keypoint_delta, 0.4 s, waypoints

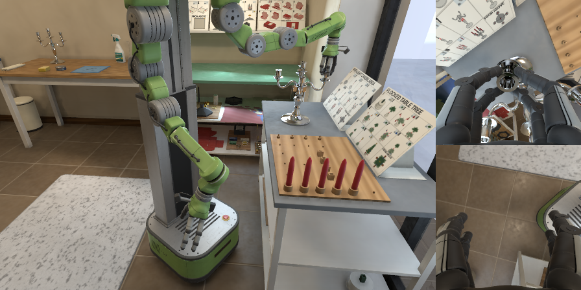R -110 714 653, -38 92 -13, -14 8 99, 126, tips 18 -74 147, 18 74 147, -18 74 147, -18 -74 147. L 589 362 1436, -1 100 0, -65 -1 -76, 18, tips 19 16 147, 18 -18 147, -18 -13 147, -18 9 147. Base. Camera 1379, 0 49 87, 100 1 0

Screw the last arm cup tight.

R500500500t500500500i500500500m500500500r500500500 L501500500504500531494500471t500484493i500522490m500521491r500482489 B500500500
